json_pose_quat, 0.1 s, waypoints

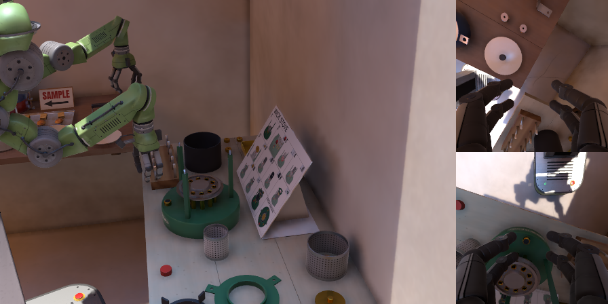R 378 -258 188, 0 0 -100, 0 100 0, 46, tips 18 -31 146, 18 31 147, -18 31 147, -18 -31 147. L 541 392 221, 0 0 -100, 99 13 0, 59, tips 18 37 147, 18 -38 146, -18 -38 146, -18 38 146. Base. Camera -82 -1627 1034, 42 77 -48, 87 -49 -2
{"right": {"position": [0.378, -0.258, 0.188], "rotation": [0.001, 0.000, -1.000, 0.001], "gripper": 0.046, "thumb": [0.018, -0.031, 0.146], "index": [0.018, 0.031, 0.147], "middle": [-0.018, 0.031, 0.147], "ring": [-0.018, -0.031, 0.147]}, "left": {"position": [0.541, 0.392, 0.221], "rotation": [0.001, 0.660, 0.751, 0.000], "gripper": 0.059, "thumb": [0.018, 0.037, 0.147], "index": [0.018, -0.038, 0.146], "middle": [-0.018, -0.038, 0.146], "ring": [-0.018, 0.038, 0.146]}, "base": [0.000, 0.000, 0.000]}

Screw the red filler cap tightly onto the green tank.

{"right": {"position": [0.378, -0.257, 0.188], "rotation": [0.000, 0.000, -1.000, 0.000], "index": [0.018, 0.031, 0.146], "middle": [-0.018, 0.031, 0.146], "ring": [-0.018, -0.031, 0.146]}, "left": {"position": [0.541, 0.393, 0.221], "rotation": [0.001, 0.658, 0.753, 0.002], "gripper": 0.060, "thumb": [0.018, 0.038, 0.147]}, "base": [-0.004, -0.036, -0.063]}
